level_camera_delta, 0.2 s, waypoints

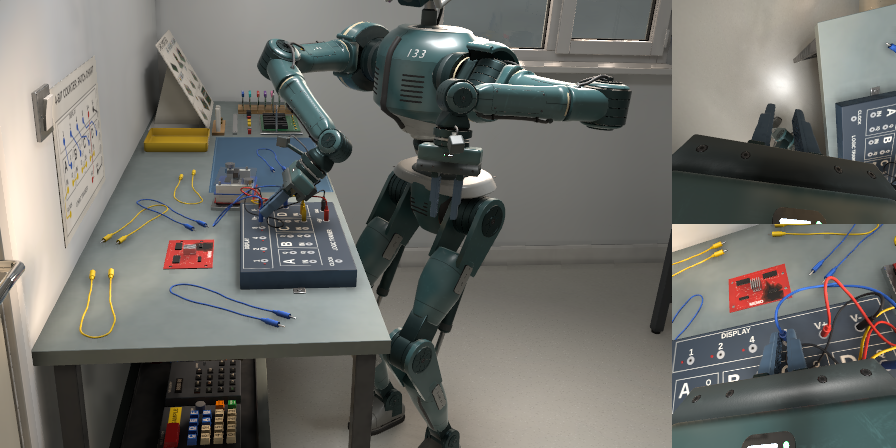R -134 546 1479, -70 70 -9, -12 0 99, 10. L 215 443 1227, -4 99 -15, -95 1 30, 26. Base. Camera 628, 1 36 93, 100 -4 0

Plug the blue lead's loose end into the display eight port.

R503499501500500500490 L500499500 B500500500
